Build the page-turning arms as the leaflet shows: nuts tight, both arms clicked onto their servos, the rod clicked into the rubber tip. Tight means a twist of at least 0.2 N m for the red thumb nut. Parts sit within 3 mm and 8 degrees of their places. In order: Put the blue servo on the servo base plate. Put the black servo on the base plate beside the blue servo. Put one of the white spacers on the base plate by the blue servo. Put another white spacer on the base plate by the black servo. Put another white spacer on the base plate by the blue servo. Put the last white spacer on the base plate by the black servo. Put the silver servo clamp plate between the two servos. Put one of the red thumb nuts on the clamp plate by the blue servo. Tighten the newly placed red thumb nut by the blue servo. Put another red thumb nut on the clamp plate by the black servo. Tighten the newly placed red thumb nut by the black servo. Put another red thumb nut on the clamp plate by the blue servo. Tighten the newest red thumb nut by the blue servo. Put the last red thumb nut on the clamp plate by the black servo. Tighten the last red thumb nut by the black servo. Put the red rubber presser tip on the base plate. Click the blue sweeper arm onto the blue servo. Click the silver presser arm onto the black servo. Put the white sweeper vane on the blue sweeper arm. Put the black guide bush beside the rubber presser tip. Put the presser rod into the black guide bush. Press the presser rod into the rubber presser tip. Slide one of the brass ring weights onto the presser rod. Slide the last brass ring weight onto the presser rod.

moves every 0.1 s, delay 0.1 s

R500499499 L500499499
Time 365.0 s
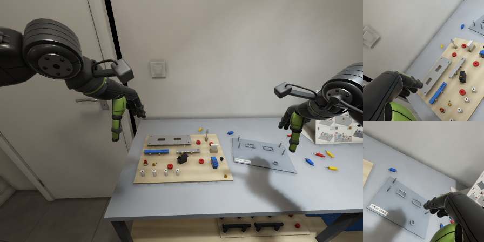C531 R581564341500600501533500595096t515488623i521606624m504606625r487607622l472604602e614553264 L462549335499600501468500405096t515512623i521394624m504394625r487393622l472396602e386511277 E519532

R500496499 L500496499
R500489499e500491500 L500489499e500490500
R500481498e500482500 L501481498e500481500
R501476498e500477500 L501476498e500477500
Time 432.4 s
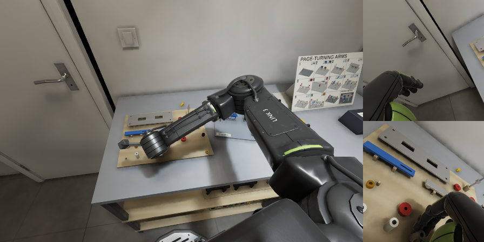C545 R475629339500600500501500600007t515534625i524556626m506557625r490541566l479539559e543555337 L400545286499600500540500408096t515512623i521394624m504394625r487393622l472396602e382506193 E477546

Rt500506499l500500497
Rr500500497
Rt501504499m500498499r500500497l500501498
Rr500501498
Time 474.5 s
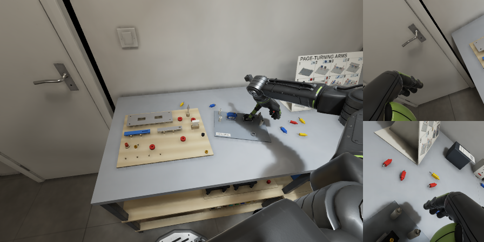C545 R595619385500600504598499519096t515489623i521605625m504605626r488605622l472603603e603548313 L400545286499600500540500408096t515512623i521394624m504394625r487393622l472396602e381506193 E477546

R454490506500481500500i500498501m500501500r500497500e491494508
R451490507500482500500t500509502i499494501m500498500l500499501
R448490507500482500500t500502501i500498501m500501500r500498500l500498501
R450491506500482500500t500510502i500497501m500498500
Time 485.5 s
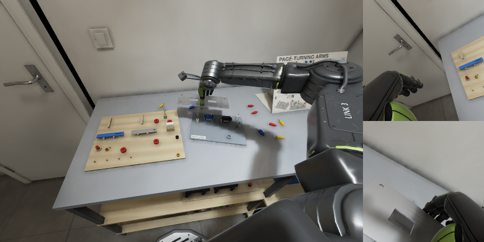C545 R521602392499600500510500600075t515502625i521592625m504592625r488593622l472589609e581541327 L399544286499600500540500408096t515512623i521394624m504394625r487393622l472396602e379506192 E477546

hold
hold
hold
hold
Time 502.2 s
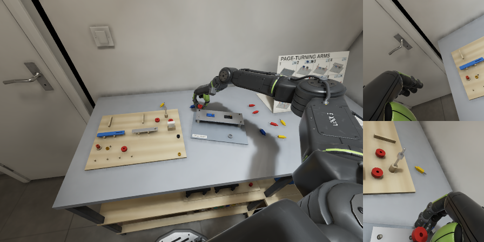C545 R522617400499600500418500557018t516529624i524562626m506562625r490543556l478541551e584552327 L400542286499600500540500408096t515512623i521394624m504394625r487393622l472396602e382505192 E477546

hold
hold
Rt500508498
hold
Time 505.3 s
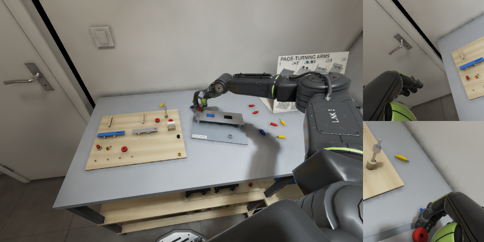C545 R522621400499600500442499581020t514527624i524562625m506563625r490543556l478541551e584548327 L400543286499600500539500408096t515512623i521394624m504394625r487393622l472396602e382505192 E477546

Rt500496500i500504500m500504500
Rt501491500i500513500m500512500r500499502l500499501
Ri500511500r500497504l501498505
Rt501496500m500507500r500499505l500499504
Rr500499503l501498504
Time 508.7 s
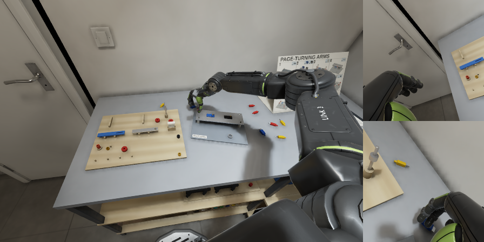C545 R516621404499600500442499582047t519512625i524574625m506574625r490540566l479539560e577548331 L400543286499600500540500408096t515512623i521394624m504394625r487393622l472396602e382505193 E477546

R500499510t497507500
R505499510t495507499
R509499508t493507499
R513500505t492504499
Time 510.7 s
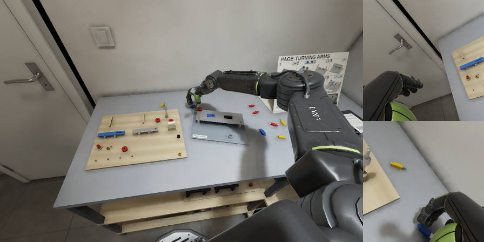C545 R515621408499600500442499582039t522520624i524574625m506574625r490540566l479539560e574549332 L400543286499600500539500408096t515512623i521394624m504394625r487393622l472396602e383505193 E477546

R513500500t494501500
R513500496t493497501
R511500491t494493501
R508500488t495490502
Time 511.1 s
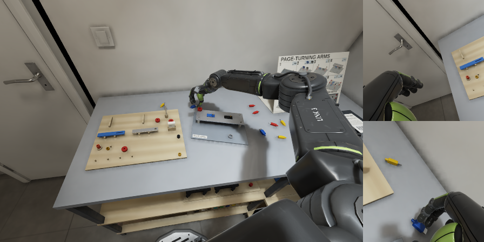C545 R519621409499600500442499582029t517530623i524574625m506574625r490540566l479539560e576550331 L400543286499600500540500408096t515512623i521394624m504394625r487393622l472396602e383505192 E477546

R503501486t498487502
R497501485t501484502
R492501487t505485502
R487499491t509490501
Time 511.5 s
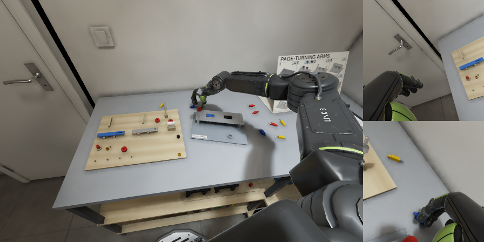C545 R520621404499600500442499582040t506519624i524574625m506574625r490540566l479539560e580548329 L400543286499600500539500408096t515512623i521394624m504394625r487393622l472396602e382505192 E477546

R485498497t510496501e491496505
R485498501t509502500
R488498506t507506500
R493499509t504510500
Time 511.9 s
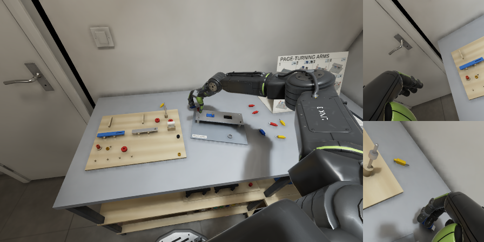C545 R516622403499600500442500582051t515508625i524574625m506574625r490540566l479539560e577548331 L400543286499600500539500408096t515512623i521394624m504394625r487393622l472396602e382505193 E477546

R499499510t500510500
R504498510t497510499
R508498509t495509499
R512499505t494506499
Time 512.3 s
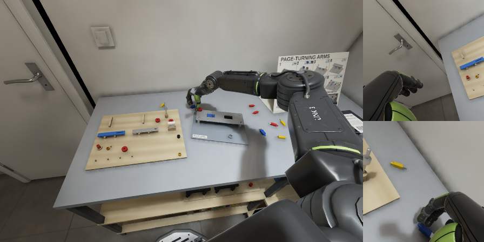C545 R515621408499600500442500582041t523518625i524574625m506574625r490540566l479539560e574549332 L400543286499600500540500408096t515512623i521394624m504394625r487393622l472396602e383505193 E477546

R514500500t492502500
R514500496t492498500
R512501492t492494501
R509501488t495490501
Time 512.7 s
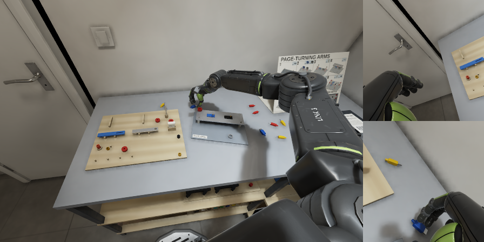C545 R519621409499600500443499582029t517529623i524574625m506574625r490540566l479539560e576550331 L400543286499600500539500408096t515512623i521394624m504394625r487393622l472396602e383505192 E477546

R503501486t497488502
R497501485t501486502
R492500487t504487502
R488499491t508492501e496495503
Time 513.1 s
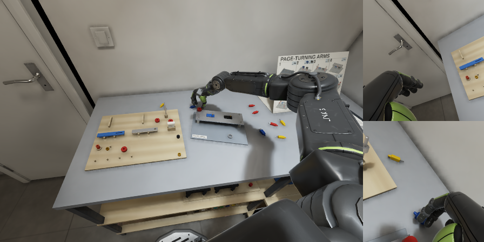C545 R520622405499600500442499582037t506522624i524574625m506574625r490540566l479539560e580549329 L400543286499600500539500408096t515512623i521394624m504394625r487393622l472396602e382505192 E477546

R486499496t510497501
R485498501t510502500
R488498506t508507500
R492498509t505511500
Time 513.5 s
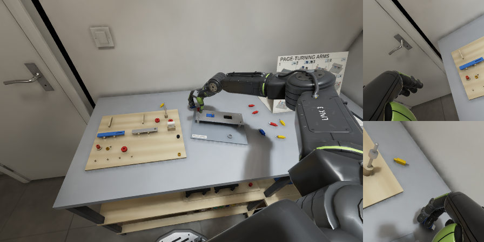C545 R516622403499600500442500582051t514508625i524574625m506574625r490540566l479539560e577548331 L400543286499600500539500408096t515512623i521394624m504394625r487393622l472396602e382505193 E477546

R496499508t501513500
Rt498512499
R501498501t496510499
Rt495505499
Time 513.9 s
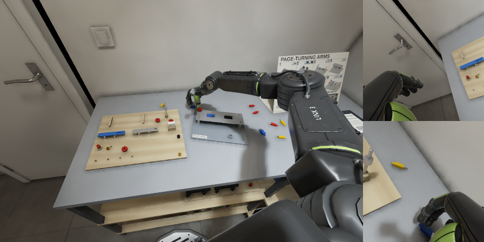C545 R514622406499600500442500582039t521520625i524574625m506574625r490540566l479539560e574549332 L400543286499600500540500408096t515512623i521394624m504394625r487393622l472396602e383505193 E477546

Rt496502500
Rt496500500
Rt497498500
R503499503t497497500
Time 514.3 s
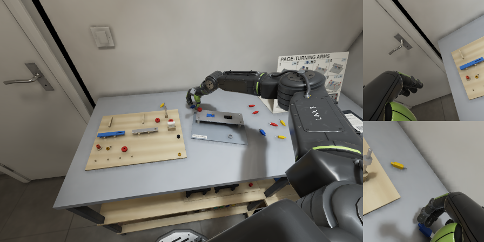C545 R514622407499600500442499582034t516525624i524574625m506574625r490540566l479539560e574549332 L400543286499600500540500408096t515512623i521394624m504394625r487393622l472396602e382505192 E477546

R506499507t497496500
R511500506t496496500
R513501503t496495500
R513500498t497494501
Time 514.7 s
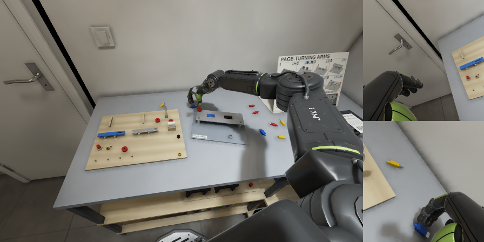C545 R517621409499600500442499582034t515525623i524574625m506574625r490540566l479539560e574550332 L400543286499600500540500408096t515512623i521394624m504394625r487393622l472396602e383505192 E477546

R512500493t498492501
R510500489t499490501
R506501486t501488502
R499501485t503488502
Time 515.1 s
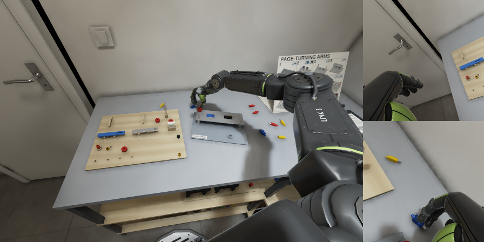C545 R521621407499600500442499582035t510524623i524574625m506574625r490540566l479539560e578550330 L400543286499600500539500408096t515512623i521394624m504394625r487393622l472396602e382505192 E477546

R493500487t505491501
R490499491t507496501e498494502
R487498495t507500500
R487498500t505503500
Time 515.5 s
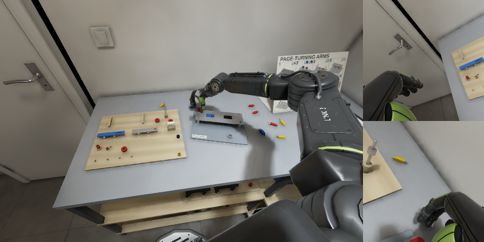C545 R518622403499600500442499582048t514511625i524574625m506574625r490540566l479539560e580548330 L400543286499600500540500408096t515512623i521394624m504394625r487393622l472396602e382505193 E477546

R489499504t504507500
R493499508t501509500
R497499510t499510499
R502499511t498510499
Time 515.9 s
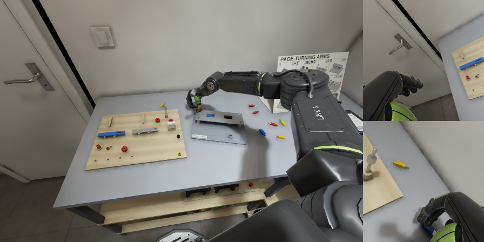C545 R514622405499600500442500582046t520513625i524574625m506574625r490540566l479539560e576548332 L400543286499600500540500408096t515512623i521394624m504394625r487393622l472396602e382505193 E477546

R506499511t496509499
R504499509t494506499
R501498506t494502500
R499491503t498498500
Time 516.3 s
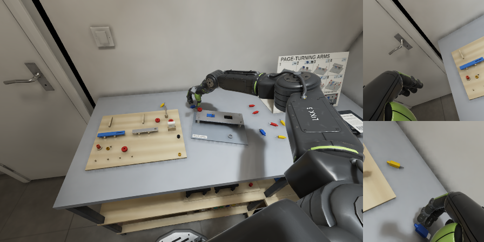C545 R515622409499600500442500582035t516524624i524574625m506574625r490540566l479539560e573550332 L400543286499600500539500408096t515512623i521394624m504394625r487393622l472396602e382505192 E477546

R500485498t500496501
R507488488
R515496479
R518499475t500499500e526491488
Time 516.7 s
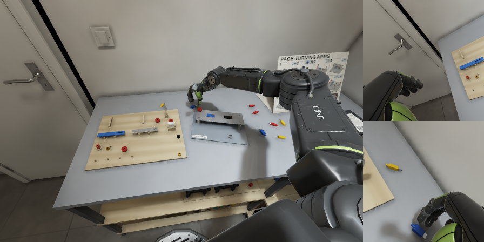C545 R517618407499600500442500582039t515520625i524574625m506574625r490540566l479539560e575548332 L400543286499600500539500408096t515512623i521394624m504394625r487393622l472396602e383505192 E477546

R516500477e522491489
R509507485
R503513494
R500510499
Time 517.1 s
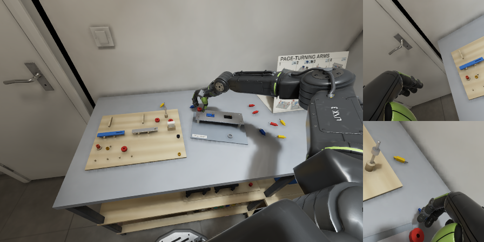C545 R522620400499600500442499582039t515520625i524574625m506574625r490540566l479539560e584545328 L400542286499600500539500408096t515512623i521394624m504394625r487393622l472396602e382505193 E477546

hold
hold
hold
hold
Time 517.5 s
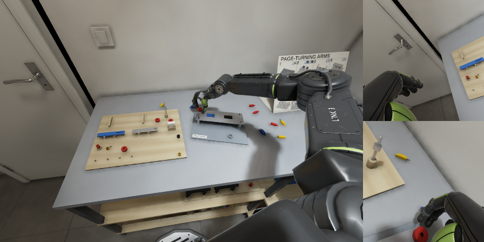C545 R522622399499600500442499582039t515520625i524574625m506574625r490540566l479539560e584546328 L400543286499600500539500408096t515512623i521394624m504394625r487393622l472396602e382505192 E477546

hold
R500500499
Rt500506500i500495500m500495500
hold
Rm500495500
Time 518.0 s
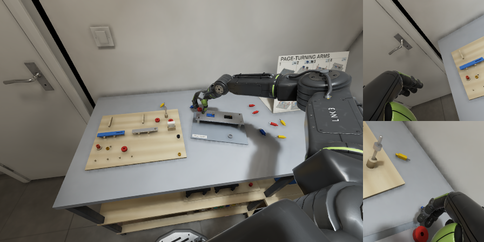C545 R522622399499600500442499582038t515520625i524573625m506573625r490540566l479539560e584546328 L400543286499600500539500408096t515512623i521394624m504394625r487393622l472396602e382505192 E477546

Rt500505500i500495500m500495500
Rt500505500m500495500
Rt500505500i500495500m500495500
Rt500505500i500495500m500495500
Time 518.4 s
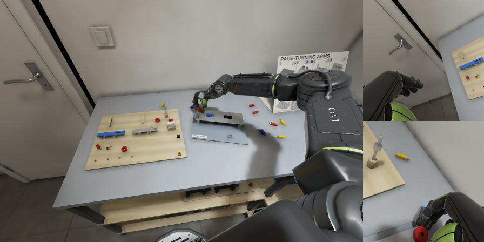C545 R522622399499600500442499582024t515527625i524566625m506566625r490540566l479539560e584546328 L400543286499600500539500408096t515512623i521394624m504394625r487393622l472396602e382505193 E477546

Rt500502500i500495500m500499500
Rt500507498i499498499m500497498
Rt502519493i498493497m500491496r500500498l500501498
Rt503530488i498487495m499486494r500500497l501500497
Rt504532486i498485494m499484493l501501497
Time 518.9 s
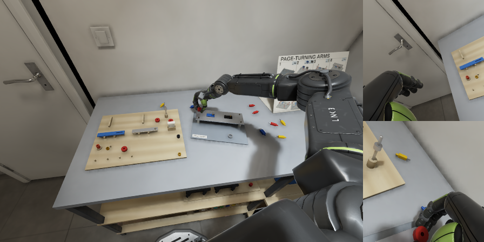C545 R522622399499600500442500582018t515531624i523564625m506564625r490540565l478539558e584546328 L400543286499600500539500408096t515512623i521394624m504394625r487393622l472396602e382505193 E477546

Rr500500497l501501497
Rt503530487i497485495r500500497
Rl500500498
R500499500500504500500t502523491i498489496m500488495r500500497l500500498
R500499500500509500500t502521493i499489497m500489496l500500498
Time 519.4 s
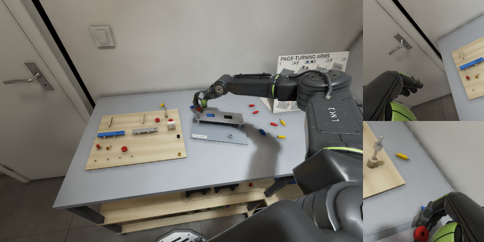C545 R522622399499600500442499582016t515532624i523563625m505564625r490540561l479540555e584546328 L400543286499600500539500408096t515512623i521394624m504394625r487393622l472396602e382505193 E477546

R501499500500512499500t502523491r500501497l500501498
R501499499500515499500t502522492i498490497l500501498
R501499499500516500500
R501499500500517500500i498490497r499501499l500501499
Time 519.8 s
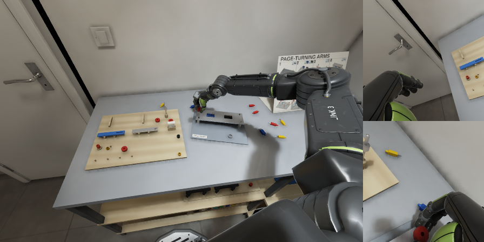C545 R522622399499600500457500590017t515532624i524563625m505564625r490541558l479541552e583545328 L400543286499600500539500408096t515512623i521394624m504394625r487393622l472396602e382505193 E477546

R501499500500517500500l500501499
R501499500501516500500t503525490i498489496m500487494
R501499500501514500500t503528489i498487496m500486494r500501499
R501499500500511500500t504531487i498486495m500484493
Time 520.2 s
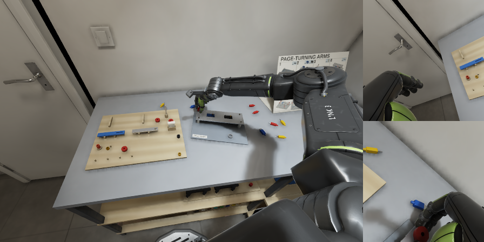C545 R522622400499600500481499598017t515531624i524563625m505564625r490542557l478542551e581545329 L400543286499600500540500408096t515512623i521394624m504394625r487393622l472396602e383505193 E477546

Rr500501499
hold
R502499499500501500500
hold
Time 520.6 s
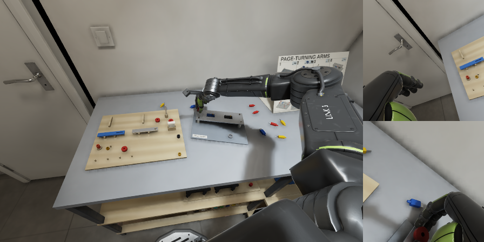C545 R522622400499600501490499600016t514532624i524562625m506564625r490542556l478542551e580545330 L400543286499600500539500408096t515512623i521394624m504394625r487393622l472396602e383505193 E477546

hold
R502499499500503499500
R502499499500507500500e494497503
R501499499499511500500
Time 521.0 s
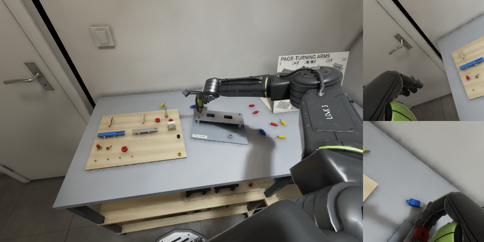C545 R522622399499600501493499600016t514532624i524562625m506564625r490543556l478542551e580545330 L400543286499600500539500408096t515512623i521394624m504394625r487393622l472396602e383505192 E477546

R501499500499514500500
R502499499500515500500t505527489i498489496m499485493r500501500
R502499499500514500500t504523491i498491497m499487494
R501499499500512500500t504526490i498490497m499486494
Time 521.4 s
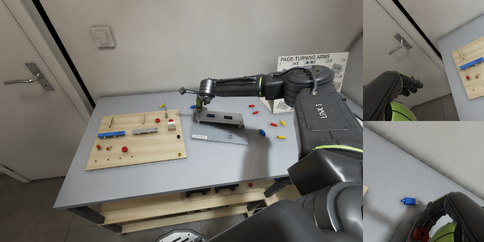C545 R522623400499600500512500599016t514532624i524562625m506564625r490543556l478542551e576546331 L400543286499600500540500408096t515512623i521394624m504394625r487393622l472396602e382506192 E477546

R501499499500509500500t504529488i497488496m499484493
R502499499500505499500t505530487i497487495
hold
hold
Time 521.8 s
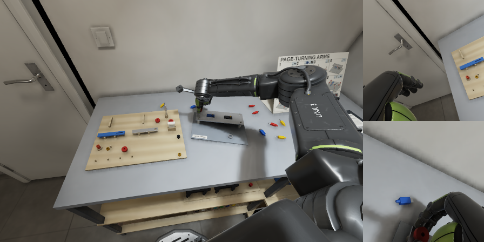C545 R522623400499600501525499597016t515532624i523562625m505564625r490543556l478542551e573546332 L400543286499600500540500408096t515512623i521394624m504394625r487393622l472396602e382506192 E477546

R502499499500504500500t504530487
R502499499500508500500
R502499499499511500500
R502499499499513500500
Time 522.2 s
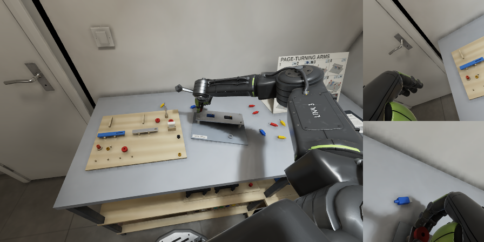C545 R522623400499600501531499595015t516532624i523562625m505564625r490543556l478542551e572546333 L400543286499600500540500408096t515512623i521394624m504394625r487393622l472396602e382506192 E477546

R502499499500515500500e487497503
R502499498500515500500
R502499498500512500500
R502499498499509500500
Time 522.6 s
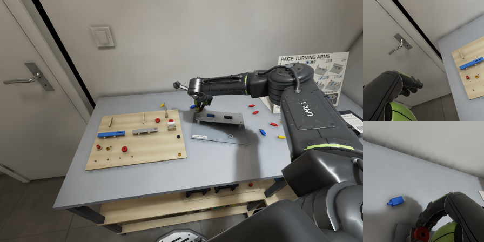C545 R522622400499600501549500587015t515532624i523562625m505564625r490543556l478542551e567546334 L400543286499600500539500408096t515512623i521394624m504394625r487393622l472396602e383506192 E477546

R502499498499505500500
hold
R502499498500501500500
Rt503529487m500483492
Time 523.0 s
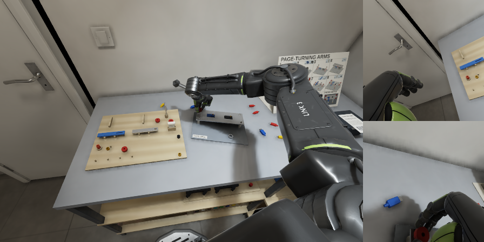C545 R522622400499600501556500583015t515532624i523562625m505564625r490543556l478542551e565546335 L400543286499600500540500408096t515512623i521394624m504394625r487393622l472396602e383505192 E477546

hold
hold
R502499498499504500500
R502499498499508500500
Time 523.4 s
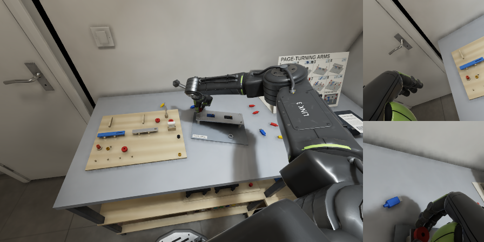C545 R522622400499600501557500582015t515532624i523562625m506564625r490543556l478542551e565546335 L400543286499600500539500408096t515512623i521394624m504394625r487393622l472396602e383506192 E477546

R502499498500511500500
R502499498500513500500
R502499498499512500500
R502499498499510500500
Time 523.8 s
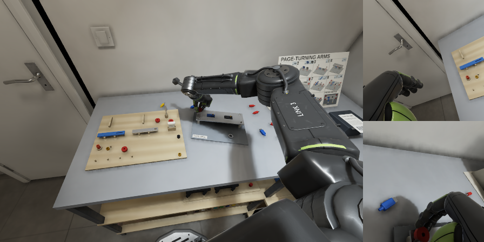C545 R522622400499600501571500570015t514532624i523561625m506564625r490543556l478542551e560548335 L400543286499600500540500408096t515512623i521394624m504394625r487393622l472396602e383505192 E477546

hold
R502499497500502500500
hold
R502499497499501500500
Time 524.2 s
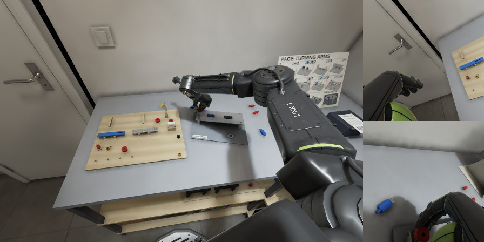C545 R521622400499600501575500567015t514532624i523561625m506565625r490543556l478542551e559548336 L400543286499600500540500408096t515512623i521394624m504394625r487393622l472396602e383506192 E477546

hold
hold
R502499497499504500500
R502499497499508500500
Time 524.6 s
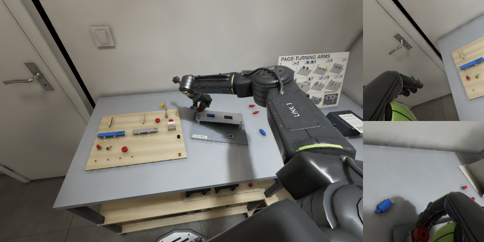C545 R522622400499600501575500566015t514532624i523561625m506565625r490543556l478542551e558548336 L400543286499600500539500408096t515512623i521394624m504394625r487393622l472396602e383506192 E477546

R502499497500511500500
R502499497500513500500
R502499497499513500500
R502499497499510500500t507529488i498489496
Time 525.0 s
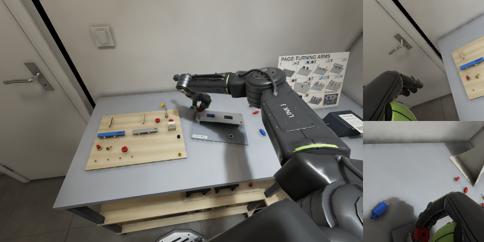C545 R522622400499600501585500552015t512533624i523561624m506565625r490543556l478542551e555549336 L400543286499600500540500408096t515512623i521394624m504394625r487393622l472396602e383506192 E477546

R502499497499506500500
hold
hold
R502499497499509500500t509529488m499481491
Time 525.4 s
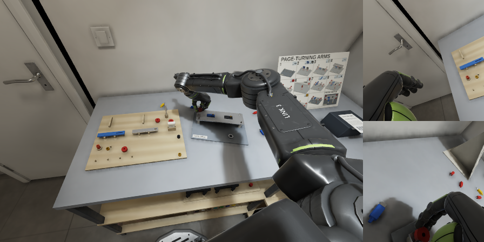C545 R522622400499600501589500546015t512532624i523561624m506565625r490543556l478542551e552551336 L400543286499600500539500408096t515512623i521394624m504394625r487393622l472396602e383506192 E477546

R502499497499517500500e480505500
R501499497500513500500
R501499496
hold
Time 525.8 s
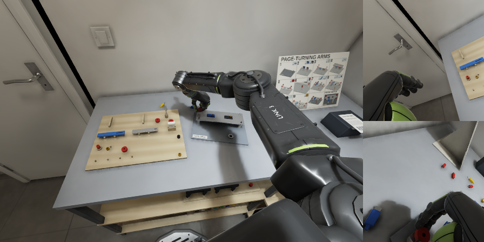C545 R522622400500600501595500532015t512532624i523560624m507565625r490543556l478542551e547552336 L400543286499600500540500408096t515512623i521394624m504394625r487393622l472396602e383506192 E477546

hold
R502499496499509500500t510529487
R501499496499517500500
R501499496499513500500
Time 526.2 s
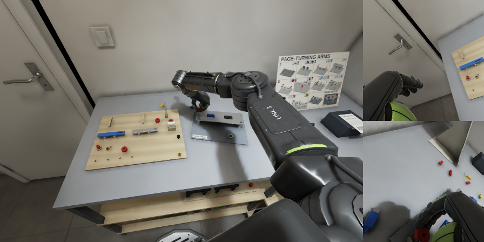C545 R522622400500600501597500524015t513532624i523560624m507565625r490543556l478542551e545552336 L400543286499600500540500408096t515512623i521394624m504394625r487393622l472396602e383506192 E477546

hold
hold
Rt507523492i499492497m498485493
Rt502508498i500497499m499495498
Rt500499500i500501500m500501500
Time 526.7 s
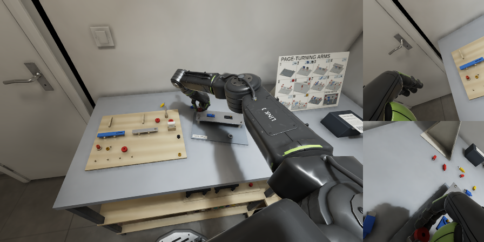C545 R522622400500600501599500517015t514532624i524560624m507565625r490543556l478542551e541554336 L400543286499600500539500408096t515512623i521394624m504394625r487393622l472396602e383506192 E477546

Rt500497500i499503500m501503500
Rt500496500i500505500m501505500
Rt500488499i500512500m500511499r500498503l500498504
Rt501489500i500513500m499506500r500499503l500499503
